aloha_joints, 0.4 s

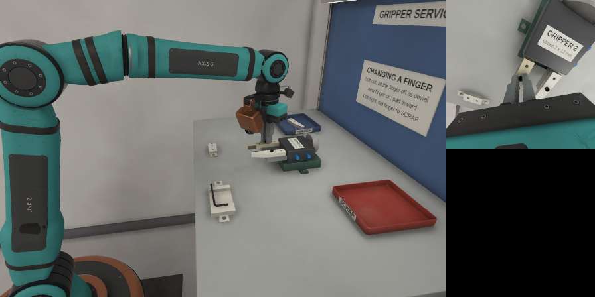R joints 8 13 87 0 80 157, 780 -94 935, 0 0 -100, 27 -96 -1, 9. Base. Camera 330 -656 1291, 41 78 -47, 87 -49 -6
[0.131, 0.222, 1.525, 0.004, 1.396, 2.738, 0.08, 0.000, 0.000, 0.000]

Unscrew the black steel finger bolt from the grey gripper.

[0.131, 0.220, 1.528, 0.005, 1.391, 2.625, 0.00, 0.000, 0.000, 0.000]
